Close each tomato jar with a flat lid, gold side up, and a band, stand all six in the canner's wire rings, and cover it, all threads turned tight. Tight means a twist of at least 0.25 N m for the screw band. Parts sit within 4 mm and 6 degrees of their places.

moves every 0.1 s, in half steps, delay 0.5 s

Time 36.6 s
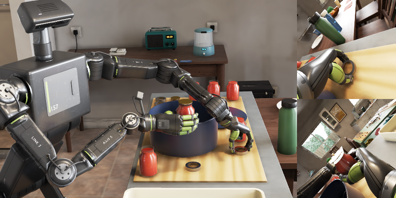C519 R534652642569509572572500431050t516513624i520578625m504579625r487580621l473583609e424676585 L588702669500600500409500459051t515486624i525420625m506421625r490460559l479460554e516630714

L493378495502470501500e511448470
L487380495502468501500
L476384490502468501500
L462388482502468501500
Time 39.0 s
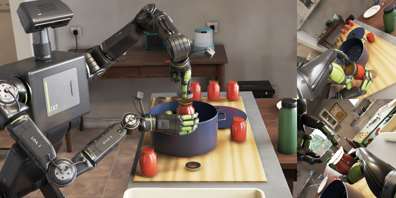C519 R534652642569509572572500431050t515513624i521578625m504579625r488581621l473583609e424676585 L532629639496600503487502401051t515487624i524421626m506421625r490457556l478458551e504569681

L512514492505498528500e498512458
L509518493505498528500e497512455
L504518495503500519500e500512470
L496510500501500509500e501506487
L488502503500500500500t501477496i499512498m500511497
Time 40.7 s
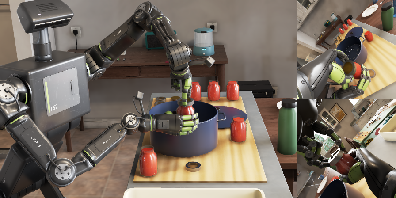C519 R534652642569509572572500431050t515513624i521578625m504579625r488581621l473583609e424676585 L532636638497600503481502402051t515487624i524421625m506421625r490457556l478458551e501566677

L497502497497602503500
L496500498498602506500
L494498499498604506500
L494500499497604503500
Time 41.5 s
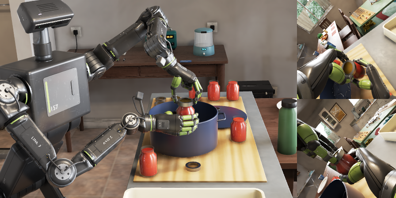C519 R534652642569509572572500431050t515513624i521578625m504579625r488581621l473583609e424676585 L532636638497600503401497512051t515487624i524421625m506421625r490457556l478458551e506575713

L494500498499592502500e516552503
L496500500498594504500e526562485
R498496499499498502500 L497500503498596504500
L497500501497600503500
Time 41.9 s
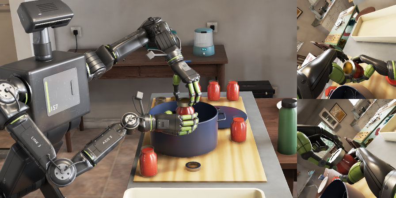C519 R534652642569508572572500431050t515513624i521578625m504579625r488581621l473583609e424677585 L532636638497600503435496576051t515487624i524421625m506421625r490457556l478458551e506588729

Rt503535493i499482497r500494499l500496501 L494498499497584503500
R496496498 L494500499497546501500
L494498499500514500500
Rl501498500
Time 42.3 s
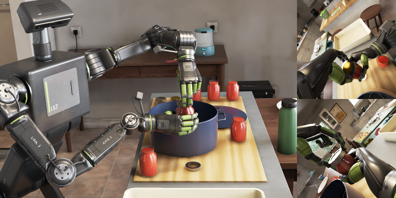C519 R534652642569508572572500431050t515513624i522578625m504579625r488581621l473583609e424677585 L532637638497600503498497600051t515487624i524421625m506421625r490457556l478458551e509598730

hold
Rt504537492m501487497 Lt501486498i499507499m500507498
Lt500499500i500501500m500501500
Lt500502500i500498500m500498500
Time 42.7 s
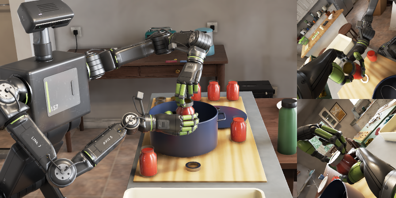C519 R534652642569509572572500431050t515513624i521578625m504578625r487581621l473583609e424676584 L532637637497600502544499590051t514487624i524421625m506421625r490457556l478458551e514601722

Lt500503500i500496500m500496500
Lt501506500i500493500m500493500r500501502l500501501
Ri499481496l501497500 Lt501505500i500495500m501493500r500502504l500502504
Lt501502500m501496500r500503505l500501503
Lt500499500r500501506l501501505
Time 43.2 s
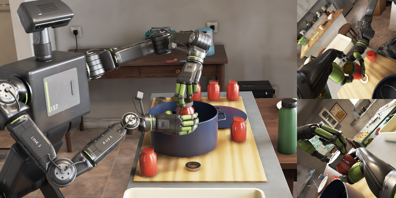C519 R534652642569509572572500431050t515513624i521578625m504578625r487580621l473583609e424676584 L532637638497600503544499590053t514488624i523421625m506421625r490457556l478458551e514601721

L498498499501482498500m500501500
L498498499503440497500t500499500r500500504l500500503
Rt501536491r501494499l501497501 L496498500503410497500l500500502e475492553
L495496502502404496500r500500502
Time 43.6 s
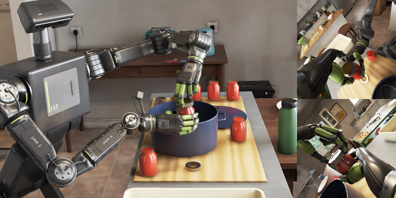C519 R534652642569509572572500431050t516513624i521578625m504578625r487580621l473583609e424676584 L532637638497600503544499590065t515494624i524414625m506414625r490458558l478459552e514601721

L496496500502406496500
Rl501499500 L496498498502406496500r500500501l501500501e489478511
L497498497502404496500
Rt500535492 L497496497502404496500
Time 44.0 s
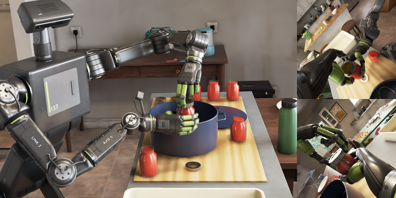C519 R534652642569509572573500431050t516513624i520578625m504578625r487580621l473582609e424676584 L532637637497600503525497597065t515493624i524414625m506414625r490459564l478460557e512601725

L498496499502402496500
Rt500534493i500481497 L500496500502398496500e511454437
L498496499503396497500
Rt501533493i500482497m500488497 L498496499504396495500e509450406
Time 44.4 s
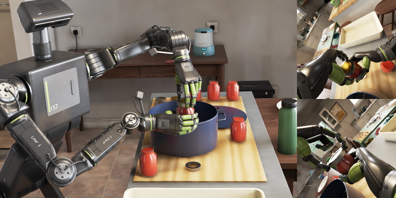C519 R534652642569509572573500431049t516513624i520578625m504578625r487580621l473582609e424676584 L532637638497600503457496590064t515493624i524414625m506414625r490459566l478460559e508598731

L498498499504396495500
L496498498503396497500e498458402
Rt501535492 L496498500503396497500e489456404
L497496501503396497500e479456406
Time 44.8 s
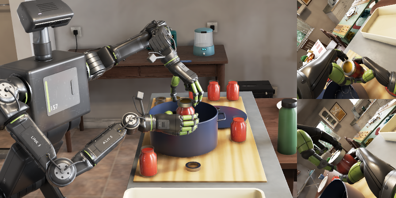C519 R534652642569509572573500431049t516513624i520578625m504578625r487580621l473583609e424676584 L532637638497600502408496538064t515493624i524414625m506414625r490460566l479460559e510590723

L497498501503396497500e478468414
L496496500503396497500e483482423
L496496500503400497500
L497498501502436496500
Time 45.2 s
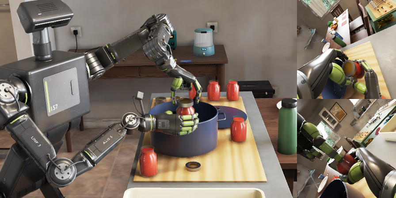C519 R534652642569509572573500431050t515513624i521578625m504578625r487580621l473583609e424676584 L532637638497600503407498464064t515493624i524414625m506414625r490460566l479460559e511580703

L497500501501476498500
hold
hold
Lt500495500i500505500m500505500
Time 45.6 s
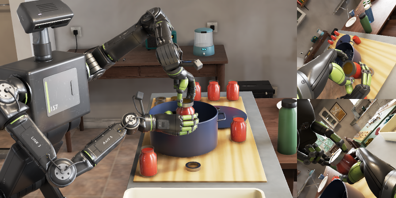C519 R534652642569509572573500431050t515513624i521578625m504578625r487580621l473583609e424676584 L532637638497600503459501409064t515493624i524414625m506414625r490460566l479460559e507573685

Lt500487500i500512500m500512500
Li500512500m500512500
Lt500498500i500499500m500499500
Lt501484498i499503499m500502498r500500498l500500499
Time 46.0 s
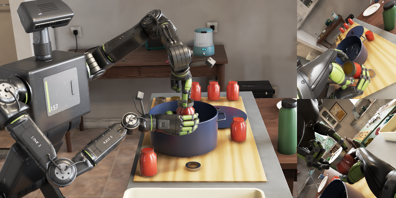C519 R534652642569509572573500431050t515513624i521578625m504578625r487580621l473583609e424676584 L532637638497600503487503401064t515493624i524414625m506414625r490460566l479460559e507574681

Lt502470494i499510498m500509497r500500497l500500497
L496496500500504500500t503464491i499516497m500515496
L497496501500536500500t503467492r500500497l501500498
L497498501497576501500t502464491i498520497m499519496r500500497l501499498e495484537
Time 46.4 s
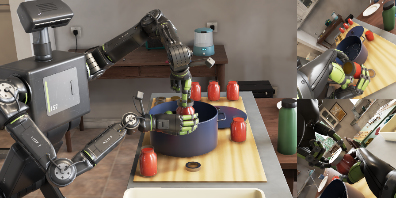C519 R534652642569509572573500431050t515513624i521578625m504578625r487580621l473583609e424676584 L532637638497600503487503401053t515489625i524421626m506421625r490460566l479460559e507574680

L497498501497596503500l500500498
L496496500498598504500t502463490r500500497l500500498
L496498500498598504500l500500498e502500572
L496498498497598503500m501517495r500499497l500499498
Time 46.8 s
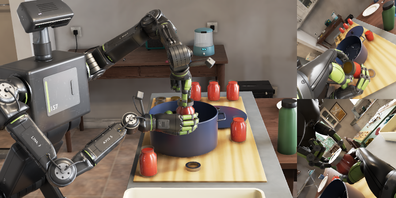C519 R534652642569509572573500431050t515513624i521578625m504578625r487580621l473583609e424676584 L532637638497600503486503401051t515486624i524420625m506420625r490460563l479460557e507574681

L496498498497598503500
L496498498498600504500e503532595
L494498499498600504500r499499498l500499498
L494498499496598505500
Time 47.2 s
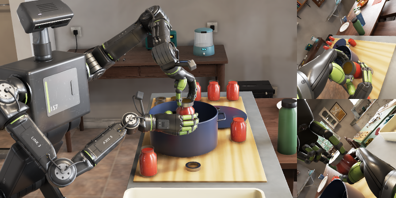C519 R534652642569509572572500431050t515513624i521578625m504578625r487580621l473583609e424676584 L532637638497600503430500428050t515487624i524421625m505422625r490460560l479460554e507572691

L494500499496598505500e495556583
L496500500498598506500r500498499
Rl499498500 L494498499498594506500
L494500498498592506500
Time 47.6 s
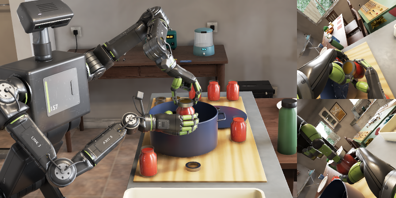C519 R534652642569509572572500431050t515513624i521578625m504578625r487580621l473583609e424676584 L532637638497600503400498494051t515487624i524421625m506421625r490459558l479459552e507576710

L496500498496592505500e508550517
Rl501497500 L496498498496592505500e517550496
L496498500498588506500
L496498500498580504500
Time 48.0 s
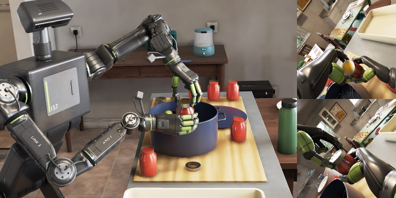C519 R534652642569509572572500431050t515513624i521578625m504578625r487580621l473583609e424676584 L532637638498600503422496563050t515486624i524421625m506421625r490458556l478458551e506587728

L494496499497574501500
L494498499497572501500
L496498500499554502500
Rt503531494i500486498r500494500l500495501 L497498503499526502500
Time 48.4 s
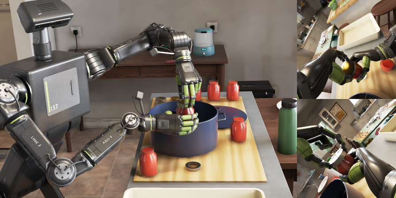C519 R534652642569509572572500431050t515513624i521578625m504578625r487580621l472583609e424676584 L532637638498600503479497598050t514486624i524421626m506421625r490457556l478458551e508597731

Rt503528495i500488499m501492498r500495500 Lt494464490i499521496
Rt503527496m501493498
Rt503525496i500489498m500494498l500497500 Lt492464490
Rt501513499i500495499m500497499r500498500l500499500
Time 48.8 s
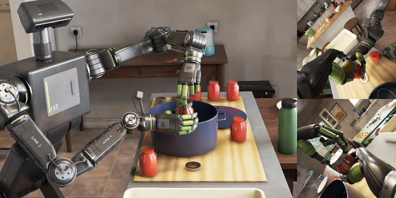C519 R534651642569509572572499431045t514515624i521575625m504575625r488579620l473583608e424676585 L532637637497600502534499594050t520486624i524420626m506421625r490457556l478458551e512600724

Rt500501500i500501500m499500500r500501500l500501500 Lt490464490
Rt499498500i500503500m500502500r500503500l500503500
Rt500496500i500504500m500505500r500505500
Rt500489500i500512500m500514500r500510500l500507500
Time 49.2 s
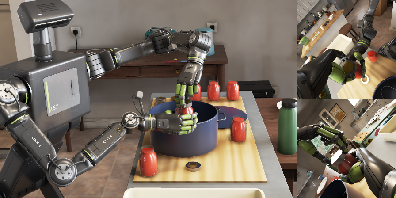C519 R534651642570509571571499430046t514514624i521575625m504575625r487578621l472582609e424677585 L532637637497600501543500590050t522486624i523420626m505421625r490457556l478458551e513601722

Rt500480500i500521500m500520501r500516500l500512498 Lt504465491i498519497
Rt501486500m500517500 Lt508466491i498518496
R497498501500500500500t501495500i500508500m500508500r500508500l500506497
Lt509467492i497516497
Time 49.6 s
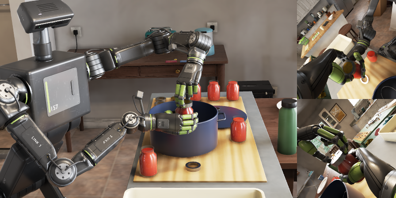C519 R534651642570509571572499430048t515513624i521577625m504575624r487579621l472583609e424676585 L532637637496600501543500590050t516486624i524420626m506421625r490457556l478458551e513601722

R496498498t500502500i500498500
R484496487i500499500e496494479
R466492468e485490448
R452472454500506500500e480492446 Lt506465491i497517496m499517495
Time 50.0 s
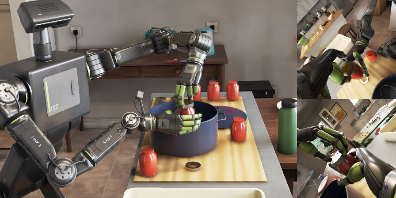C519 R534651642569509572572500431087t514494624i521597625m504596625r487595621l473595607e424676584 L532638638497600502544500590050t508485624i525422626m507420625r490457556l478458551e513601722

R446446449500514500500e482494462
R440438442500524500500e480502476 L490494513501498498500
R435452427500530500500e470512483 L484494537501494498500t506463490i498518496m500518495
R431476416498536499500e455524488 L476494562500488500500
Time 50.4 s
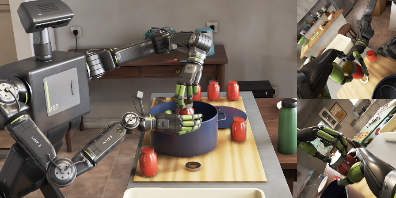C519 R533651641569509572572500431086t515496624i521597625m504597625r487597621l473595607e424676582 L532638638497600502544500590051t512486624i524422626m507420625r490457556l478458551e513601722

R428496409499540497500e444530494 L472492577500484500500
R427510406501542498500e438532498 L468492584500480500500
R428514404500544500500e439528500 L466492585500478500500
R428514404500546500500e443526506 L466492585500478500500
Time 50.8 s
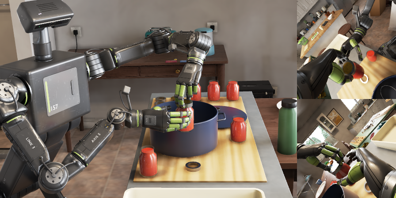C519 R522643629576509565565500424086t515497624i521597625m504597625r487597621l473595607e419675573 L531638638497600502544499590051t514486624i523421625m506421625r490457556l478458551e513601723

R428514404500548500500e442530519 L468492584500478500500
R428514404500548500500e446526519 L468492584500478500500
R428514404500548500500e452518510 L468492584500478500500t502463490i498519497
R430514405500546500500e455512503 L469506578500478500500
